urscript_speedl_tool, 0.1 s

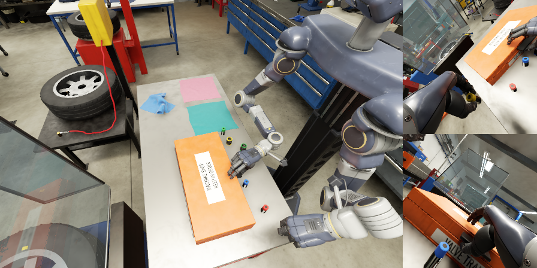R 141 732 368, -59 71 -38, -61 -70 -37, 52, tips 15 15 125, 23 82 126, 6 81 125, -10 40 66, -21 39 60. L 270 634 128, 1 100 0, 100 -1 0, 13, tips 15 -30 124, 24 -58 125, 7 -58 125, -10 -43 56, -22 -42 51. Base. Camera 817, -1 77 63, 100 1 0

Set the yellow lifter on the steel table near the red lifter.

speedl(in_tool([0.000, 0.000, 0.000, 0.00, 0.00, 0.00]), a=5) # right
rq_move(157) # right
set_thumb([0.002, -0.011, -0.009]) # right
set_index([0.000, 0.000, 0.000]) # right
set_middle([0.000, 0.000, 0.000]) # right
set_ring([0.000, 0.000, 0.000]) # right
set_little([0.000, 0.000, 0.000]) # right
speedl(in_tool([0.033, 0.031, 0.072, 0.06, -0.04, 0.09]), a=5) # left
rq_move(253) # left
set_thumb([0.000, 0.000, 0.000]) # left
set_index([0.000, 0.000, 0.000]) # left
set_middle([0.000, 0.000, 0.000]) # left
set_ring([0.000, 0.000, 0.000]) # left
set_little([0.000, 0.000, 0.000]) # left
set_base([0.000, 0.000, 0.00])
